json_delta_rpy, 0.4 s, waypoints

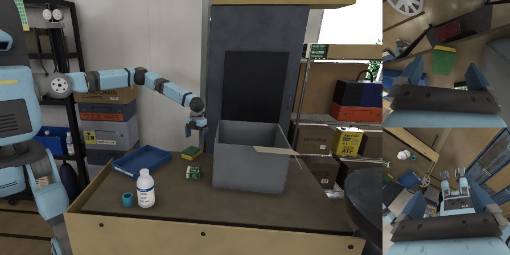R 588 34 620, 0 0 -100, 0 -100 0, 94. L 437 812 94, 0 -1 -100, 96 28 0, 90. Camera 1269 94 569, -72 59 -36, 63 78 1

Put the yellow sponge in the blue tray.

{"right": {"position": {"x": -0.1, "y": -0.6, "z": 0.0}}, "left": {"position": {"x": 5.8, "y": -21.7, "z": -21.7}, "rotation": {"roll": 0.2, "pitch": 0.0, "yaw": 0.2}}}
